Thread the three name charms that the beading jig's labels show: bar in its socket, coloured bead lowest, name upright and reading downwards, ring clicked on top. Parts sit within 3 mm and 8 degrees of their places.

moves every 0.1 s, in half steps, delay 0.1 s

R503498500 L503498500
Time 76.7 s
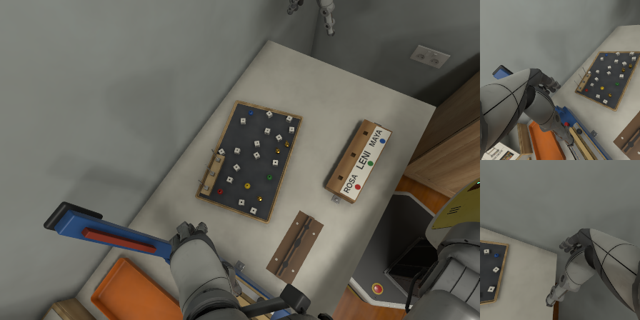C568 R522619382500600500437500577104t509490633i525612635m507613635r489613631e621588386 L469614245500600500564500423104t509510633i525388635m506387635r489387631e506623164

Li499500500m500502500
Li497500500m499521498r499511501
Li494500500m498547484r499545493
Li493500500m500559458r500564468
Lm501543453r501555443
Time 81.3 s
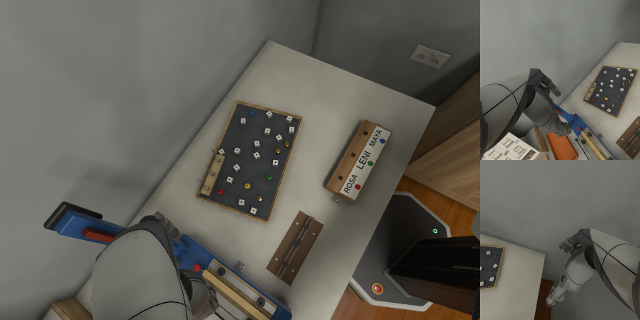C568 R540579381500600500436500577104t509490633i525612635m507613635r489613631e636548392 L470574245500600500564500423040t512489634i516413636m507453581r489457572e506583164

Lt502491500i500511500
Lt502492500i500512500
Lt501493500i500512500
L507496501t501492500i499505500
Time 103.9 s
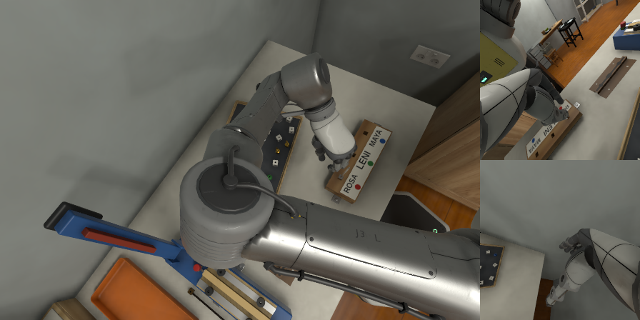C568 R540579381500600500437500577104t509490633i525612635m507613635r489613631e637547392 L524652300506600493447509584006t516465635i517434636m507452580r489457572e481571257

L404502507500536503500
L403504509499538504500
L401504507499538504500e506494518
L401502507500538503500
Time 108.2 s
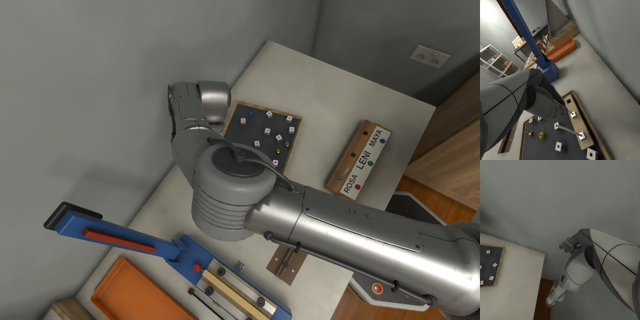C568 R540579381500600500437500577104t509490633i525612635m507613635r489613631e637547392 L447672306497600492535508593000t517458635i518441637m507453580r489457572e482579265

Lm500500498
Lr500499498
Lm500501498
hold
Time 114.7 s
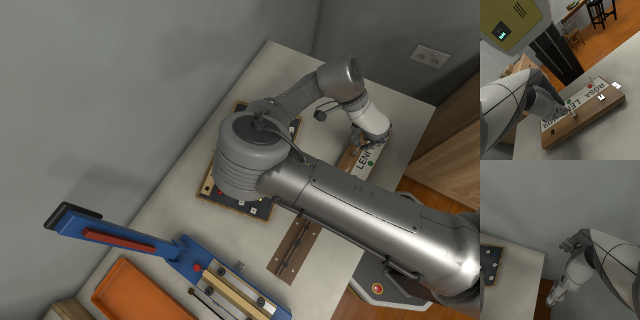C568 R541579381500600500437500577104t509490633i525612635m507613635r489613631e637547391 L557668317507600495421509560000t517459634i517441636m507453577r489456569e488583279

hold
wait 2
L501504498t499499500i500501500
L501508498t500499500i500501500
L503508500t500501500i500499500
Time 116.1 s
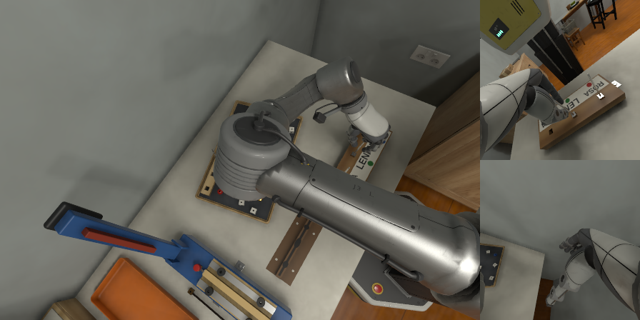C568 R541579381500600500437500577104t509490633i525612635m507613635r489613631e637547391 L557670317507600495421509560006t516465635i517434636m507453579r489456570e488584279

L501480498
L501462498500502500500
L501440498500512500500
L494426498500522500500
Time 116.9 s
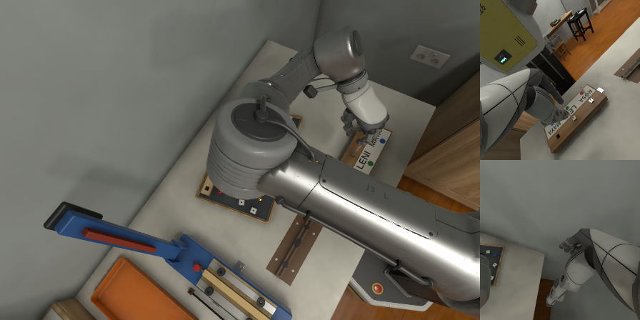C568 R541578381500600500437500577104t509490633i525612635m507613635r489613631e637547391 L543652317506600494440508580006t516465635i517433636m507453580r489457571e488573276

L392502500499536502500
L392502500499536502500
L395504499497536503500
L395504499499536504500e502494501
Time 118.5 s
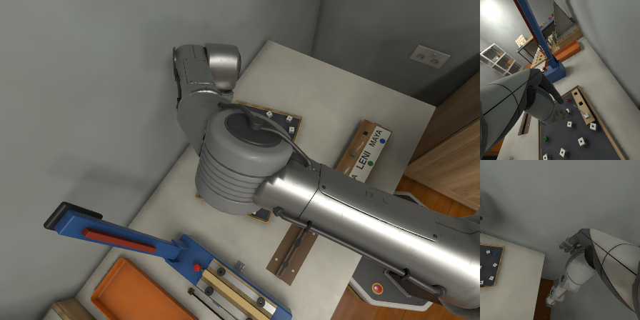C568 R540578381500600500437500577104t509490633i525612635m507613635r489613631e637547392 L453661318499600492534508594006t516465635i517433636m507453580r489457571e486573273

L487558500
L498542499
L503520497
hold
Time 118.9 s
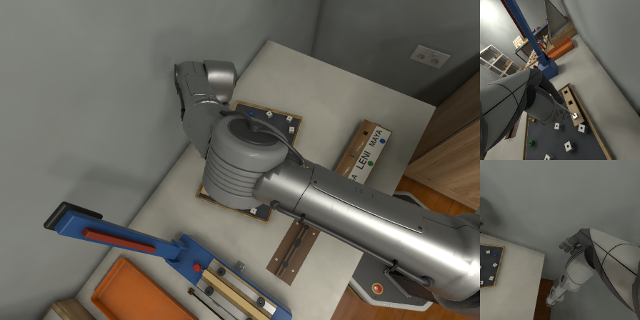C568 R540579381500600500437500577104t509490633i525612635m507613635r489613631e637547391 L451670318498600492535508593006t516465635i517433636m507453580r489457571e486579275

hold
hold
hold
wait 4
L503506500
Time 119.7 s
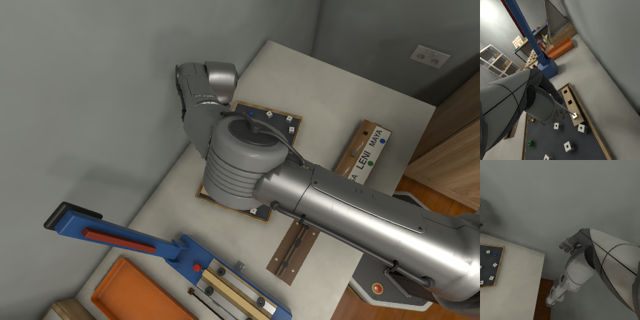C568 R540579381500600500437500577104t509490633i525612635m507613635r489613631e637547391 L451670318498600492535508593006t516465635i517433636m507453580r489457571e486579275

L502512501
L502510501
hold
hold
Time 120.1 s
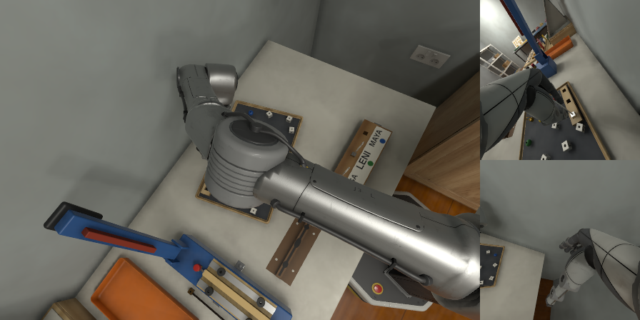C568 R540579381500600500437500577104t509490633i525612635m507613635r489613631e637547391 L451673318498600492535508593006t516465635i517433636m507453580r489457571e486581276

L503496497
hold
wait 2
Lt501495500i500505500
L503496497t501494500i500506500
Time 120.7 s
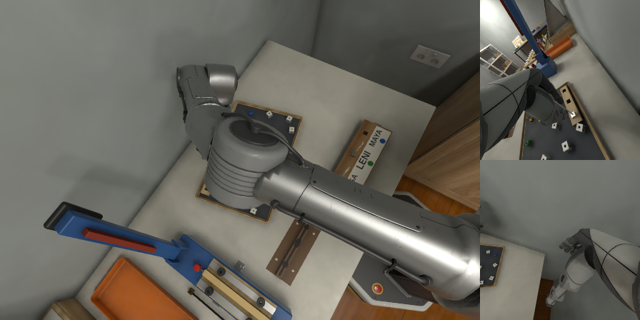C568 R540579381500600500437500577104t509490633i525612635m507613635r489613631e637547391 L451672318498600492535508593005t516465635i517434636m507453580r489457571e486581276

Lt501494500i500506500
L503498497t501494500i501507500
Lt501495500i501506500
Lt501495500i501506499
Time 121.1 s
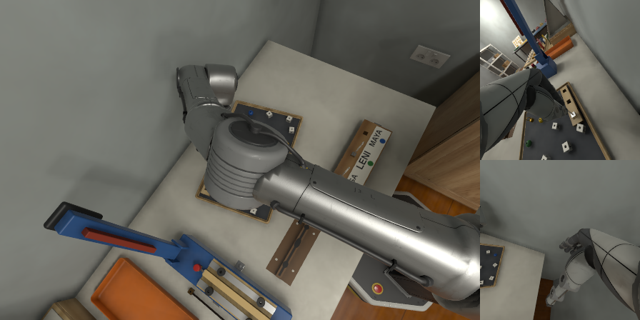C568 R540579381500600500437500577104t509490633i525612635m507613635r489613631e637547391 L451672317498600492535508593000t517458635i517441637m507453580r489457571e486581276

Lt500498499r500500499
Li500504498m500500499r500500498
Lm500500498
Li500502499
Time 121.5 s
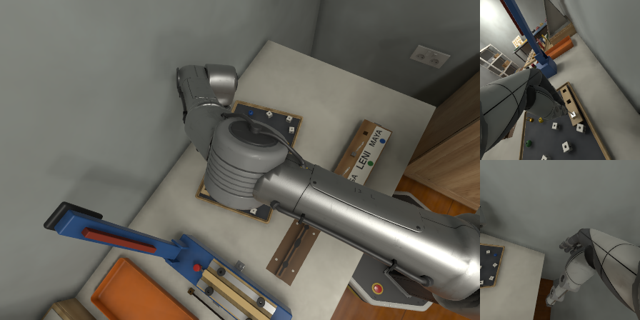C568 R540579381500600500437500577104t509490633i525612635m507613635r489613631e637547391 L451672317498600492535508593000t517459635i518442636m507453579r489457570e486581276

hold
L504494498
L504490498
L503480500
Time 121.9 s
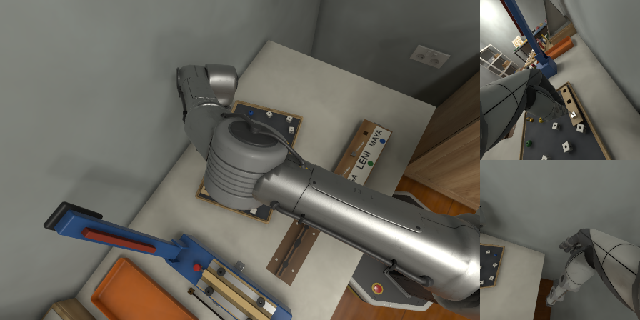C568 R540579381500600500437500577104t509490633i525612635m507613635r489613631e637547391 L451672317498600492535508593000t517459635i517441636m507453578r489457569e486580275

L504470498
L512458494m500500499r500499499
L526448490499498502500
L548450485499490502500
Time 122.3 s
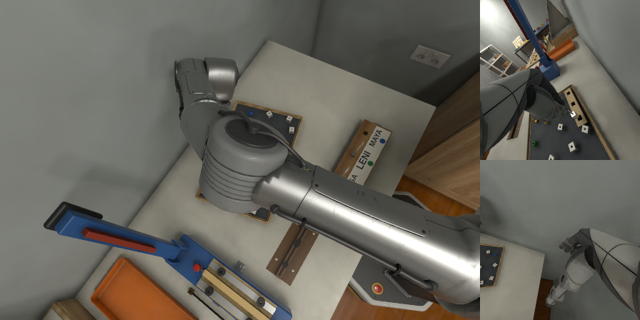C568 R540579381500600500437500577104t509490633i525612635m507613635r489613631e637547391 L454664316497600492534509594000t517459635i517441636m507453577r489456569e486574273

L565456481500482500500
L582470479500476497500e500478490
L593482480498470499500
L601492490498468499500
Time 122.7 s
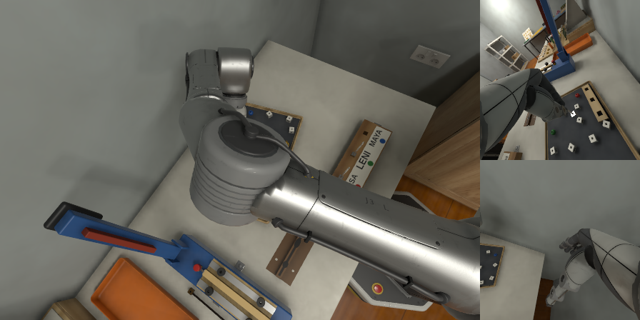C568 R541578381500600500437500577104t509490633i525612635m507613635r489613631e637547392 L470657312498600492518508598000t517459635i517441636m507453577r489456569e485568269

L605498498500468497500
L605502508500468497500
L604502515500468497500
L603502522498468499500e512516536
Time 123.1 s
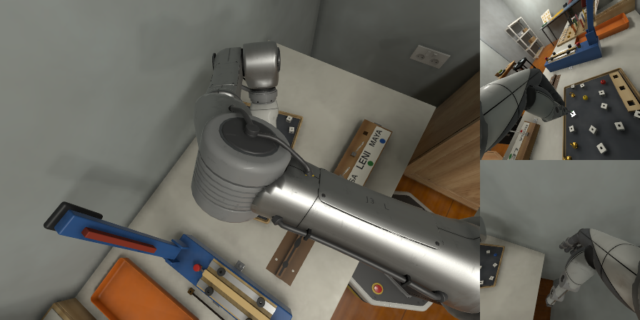C568 R540579381500600500437500577104t509490633i525612635m507613635r489613631e637547392 L493657314500600492495508600000t517459635i517441636m507453577r489456569e486569271

L602502526500468497500e515512538
L604502528500468497500e515516538
L604502528501468498500
L604502528501468498500
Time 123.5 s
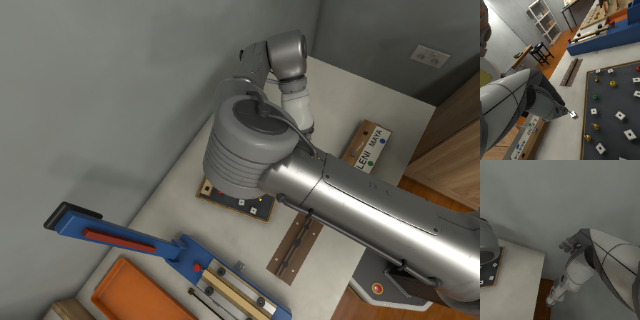C568 R541579381500600500437500577104t509490633i525612635m507613635r489613631e637547392 L514658320501600492472508596000t517459635i517441636m507453577r489456569e489571279

L603502529500468497500
L603502529500468497500
L603502529501468498500
L603502529501468498500
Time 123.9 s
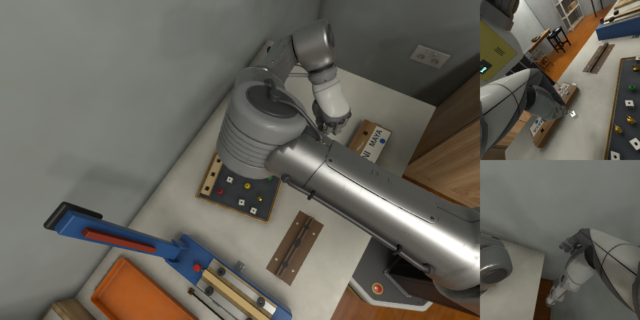C568 R541579381500600500437500577104t509490633i525612635m507613635r489613631e637547392 L536658327503600492450508586000t517459635i517441636m507453577r489456569e493575286

L604502528503468497500e522518536
L601504528503468497500e522514533
L597506527501468498500
L586510524501468498500
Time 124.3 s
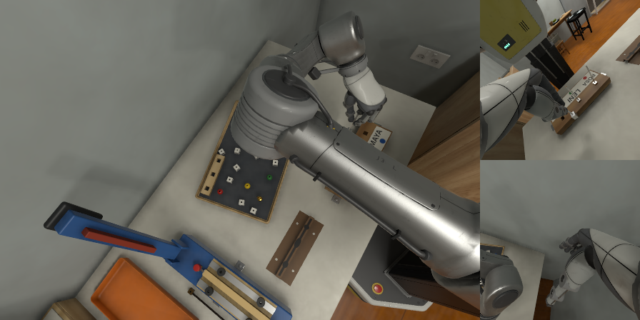C568 R541578381500600500437500577104t509490633i525612635m507613635r489613631e637547392 L557659333505600494432508572000t517459635i517441636m507453577r489456569e498577294

L575516519503468497500
L554520513503470497500
L536520509501476498500
L522516505501486498500
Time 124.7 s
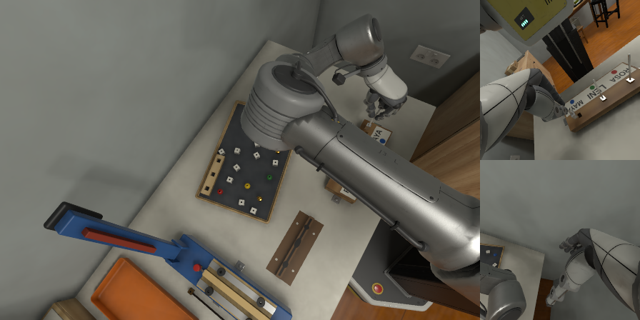C568 R541579381500600500437500577104t509490633i525612635m507613635r489613631e637547392 L570663337506600495418508557000t517459635i517441636m507453577r489456569e500581297

L512510502
hold
hold
hold
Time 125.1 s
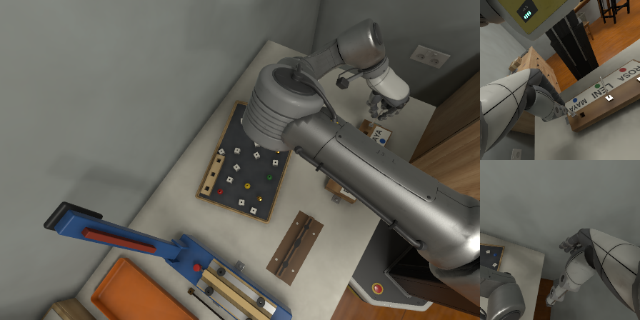C568 R541579381500600500437500577104t509490633i525612635m507613635r489613631e637547392 L571665337507600496417508555000t517459635i517441636m507453577r489456569e500582297

hold
hold
hold
hold
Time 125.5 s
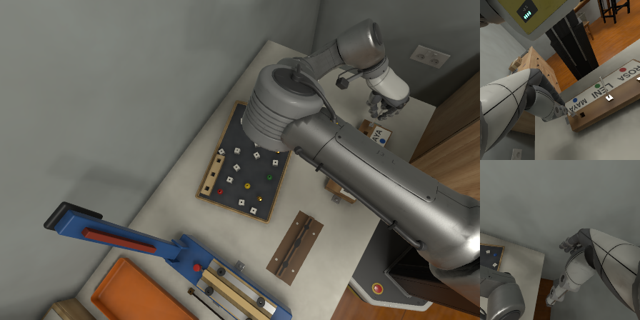C568 R541579381500600500437500577104t509490633i525612635m507613635r489613631e637547392 L571665337507600496417508555000t517459635i517441636m507453577r489456569e500582297

L497500495500514500500
L491502492500528500500
L486502491500532500500
L486500489500532500500
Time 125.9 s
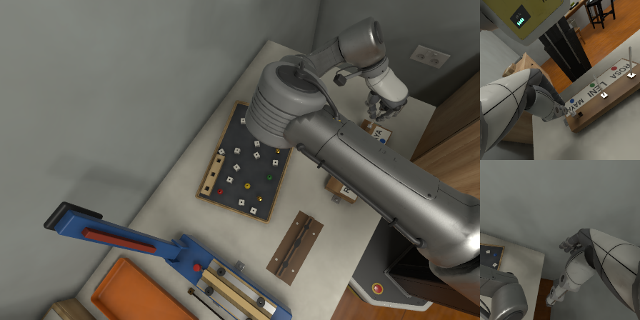C568 R541579381500600500437500577104t509490633i525612635m507613635r489613631e637547392 L569665336507600495427508568000t517459635i517441636m507453577r489456569e502583299

L488500490500532500500
L489500491500530500500
L494500495500520503500
hold
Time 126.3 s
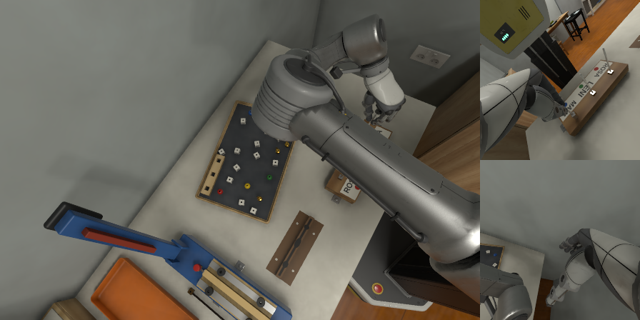C568 R541579381500600500437500577104t509490633i525612635m507613635r489613631e637547392 L567665335506600494442508581000t517459635i517441636m507453577r489456569e504582302

hold
hold
hold
hold
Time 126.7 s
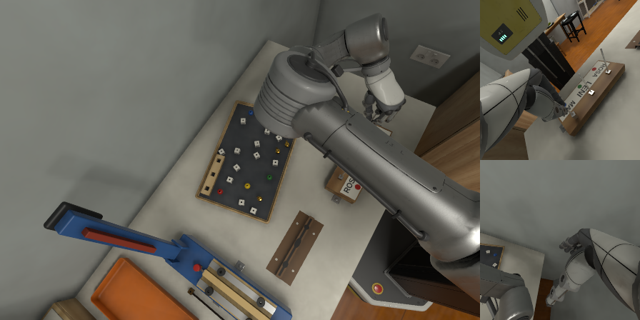C568 R541579381500600500437500577104t509490633i525612635m507613635r489613631e637547392 L567665335505600494443508582000t517459635i517441636m507453577r489456569e505582302

hold
hold
hold
hold
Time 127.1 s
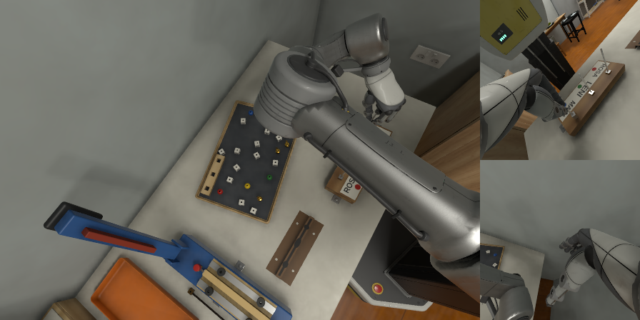C568 R541579381500600500437500577104t509490633i525612635m507613635r489613631e637547392 L567665335505600494443508582000t517459635i517441636m507453577r489456569e505582302

hold
L498498496
hold
hold
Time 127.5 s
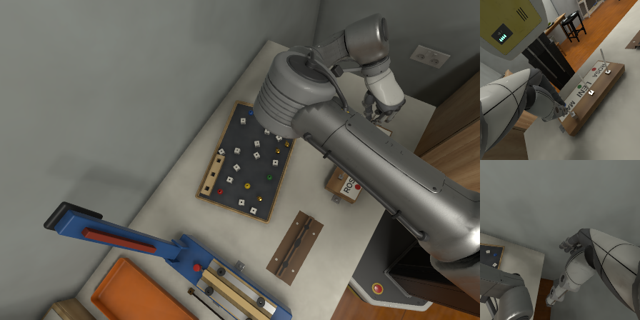C568 R541579381500600500437500577104t509490633i525612635m507613635r489613631e637547392 L566665335505600494443508582000t517459635i517441636m507453577r489456569e504582302

hold
L504500498500494500500
L505500497500488500500
L504500495500490500500
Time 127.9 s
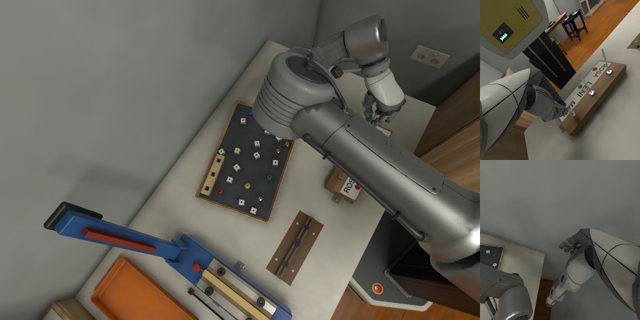C568 R541579381500600500437500577104t509490633i525612635m507613635r489613631e637547392 L567666335505600494439508579000t517459635i517441636m507453577r489456569e504582301

L501500498
L501506498
L501512498
L501510498
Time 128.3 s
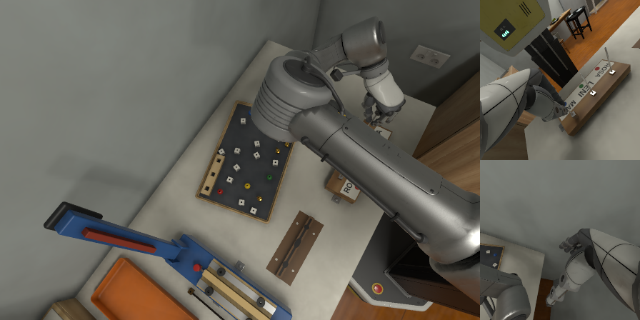C568 R541579381500600500437500577104t509490633i525612635m507613635r489613631e637547392 L567667335505600494438508578000t517458635i517441636m507453577r489456569e504583301

hold
hold
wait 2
L505504494t500499500i500501500
L509510492t500499500i500501500
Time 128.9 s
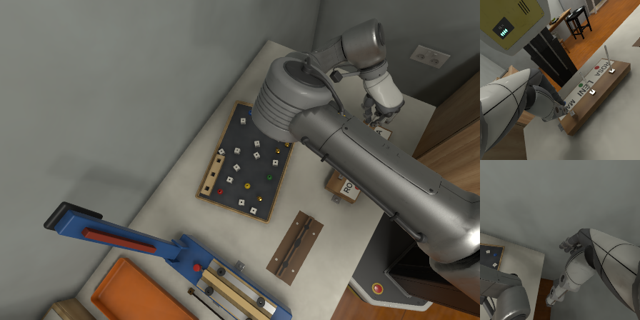C568 R541579381500600500437500577104t509490633i525612635m507613635r489613631e637547392 L567668335505600494438508578000t517459635i517441636m507453577r489456569e504584301

L509510495t500501500i500499500
L505506497
Lt500502500i500499500
Li500498500
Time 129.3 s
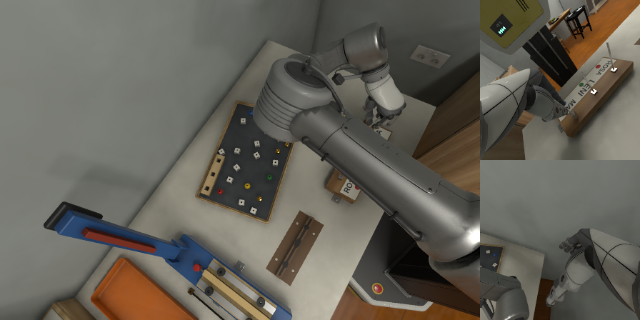C568 R541579381500600500437500577104t509490633i525612635m507613635r489613631e637547392 L569670334505600494438508578000t517460635i517440636m507453577r489456569e504585302

Lt499505500i499495500
Lt499506499i499493499m500500502r500500501
Lt499504499r500501502
Lm500500502
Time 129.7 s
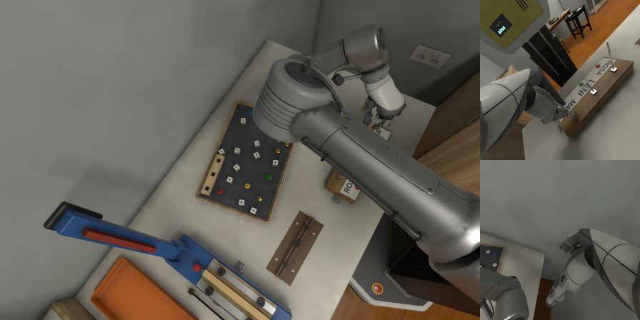C568 R541579381500600500437500577104t509490633i525612635m507613635r489613631e637547392 L568670334505600494438508578004t516464634i517435636m507453578r489456569e504585302

Lm500500501r500500502
Lm500500501r500500501
hold
hold
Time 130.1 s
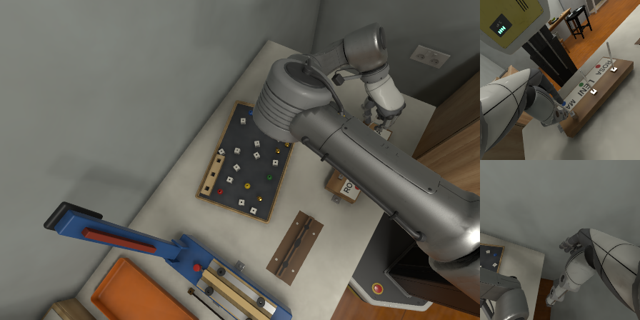C568 R541579381500600500437500577104t509490633i525612635m507613635r489613631e637547392 L568670334505600494438508578006t516465634i517433635m507453580r489456571e504585302

hold
hold
L496486499
L490474500
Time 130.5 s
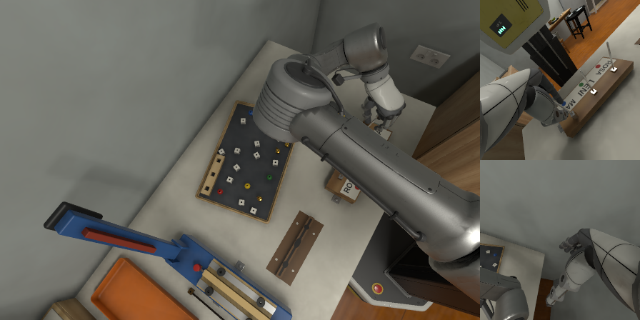C568 R541579381500600500437500577104t509490633i525612635m507613635r489613631e637547392 L568669334505600494438508578006t516465634i517433635m507453580r489457571e504584302

L493480499
hold
hold
hold
hold
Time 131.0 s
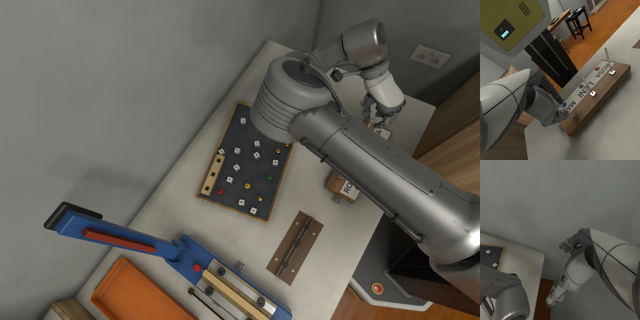C568 R541579381500600500437500577104t509490633i525612635m507613635r489613631e637547392 L567666334505600494438508578006t516465634i517433635m507453580r489457571e503583301

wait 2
Lt500498500i500503500
Lt500496500i500504500
hold
Lt501497500i501505500
Lt500497500
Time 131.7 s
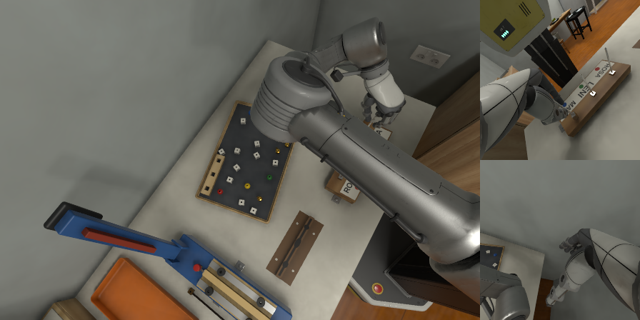C568 R541579381500600500437500577104t509490633i525612635m507613635r489613631e637547392 L567666334505600494438508578000t517462634i517437635m507453580r489457571e503583301

Lt500497500i500504500
Lt500497500i500505500
Lt500497500
Lt500499500
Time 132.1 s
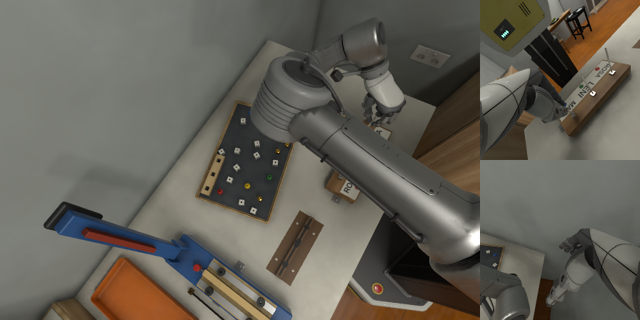C568 R541579381500600500437500577104t509490633i525612635m507613635r489613631e637547392 L567666334505600494438508578000t517459634i517441636m507453580r489457571e503583301

Lm500500499r500500499
Li500502499m500500498r500500498
Li500501499
Lt500498499m500500498
hold
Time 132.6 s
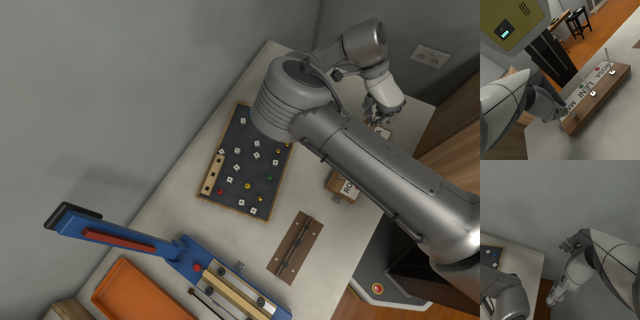C568 R541579381500600500437500577104t509490633i525612635m507613635r489613631e637547392 L567666334505600494438508578000t517459634i518442636m507453578r489457569e503583301

Lt500497499i500502499r500500499
Lt500498500
hold
hold
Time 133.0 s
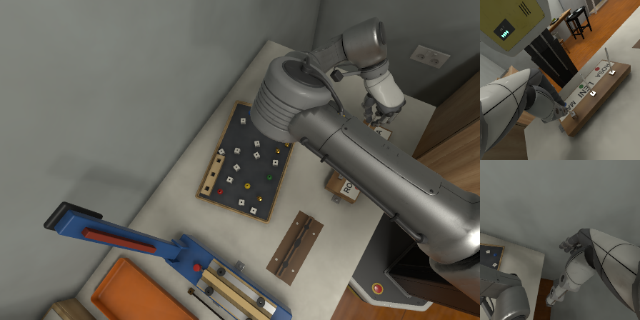C568 R541579381500600500437500577104t509490633i525612635m507613635r489613631e637547392 L567666334505600494438508578000t517459634i518442635m507453577r489457568e503583301

L501494498
L501488498500498500500
L503490497500492500500
L505494497500484500500e492496491
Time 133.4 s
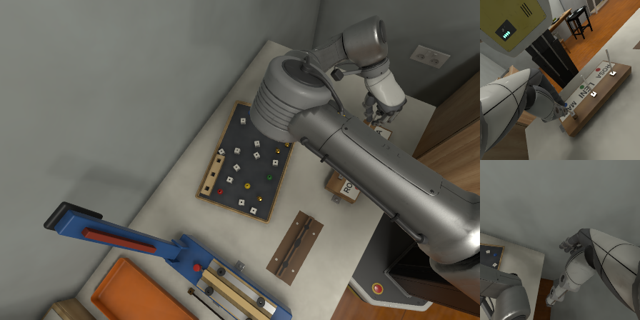C568 R541579381500600500437500577104t509490633i525612635m507613635r489613631e637547392 L567665334505600494436508576000t517459634i518442635m507453577r489457568e503582300

L505498497501480498500
L505500497501480498500
L508500496500480500500
L507500498500482500500
